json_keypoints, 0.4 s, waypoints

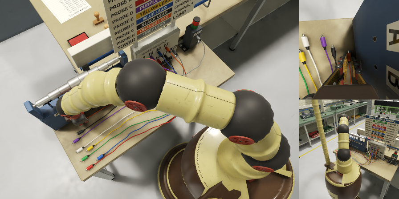R 579 415 22, 17 1 -98, 98 -9 17, 12. Camera 146 345 986, 32 -25 -92, -58 -81 2
{"arm": {"points": [558.5, 413.2, 140.4, 563.4, 416.2, 19.5, 595.0, 413.4, 24.9]}}

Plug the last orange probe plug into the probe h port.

{"arm": {"points": [529.5, 378.1, 230.2, 534.9, 378.6, 109.9, 552.1, 368.5, 112.3]}}
